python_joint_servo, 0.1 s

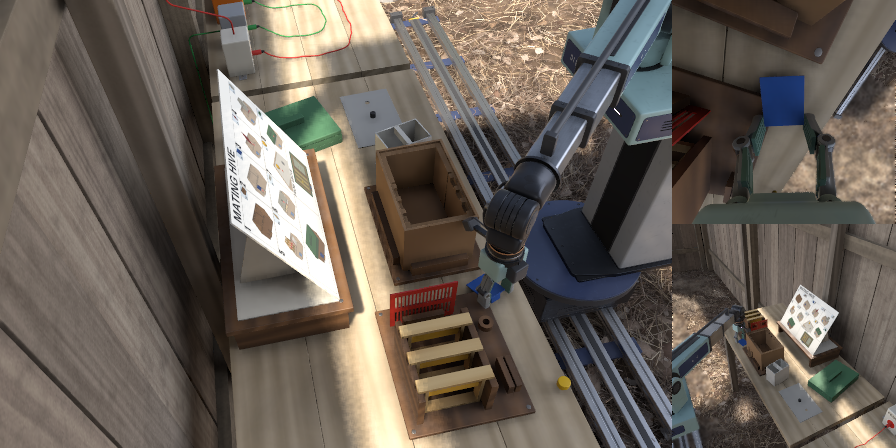R joints -44 86 123 120 1 -86 112, 553 488 27, -2 2 -100, -93 -37 1, 49. Torso joints 638. Camera 919 1073 987, -7 -66 -75, -98 18 -7
arm.servo_j([-0.761, 1.495, 0.123, 0.120, 0.025, -1.494, 1.948])
arm.gripper.move(0.049)
torso.move(0.638)

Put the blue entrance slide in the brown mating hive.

arm.servo_j([-0.762, 1.502, 0.123, 0.120, 0.025, -1.501, 1.948])
arm.gripper.move(0.039)
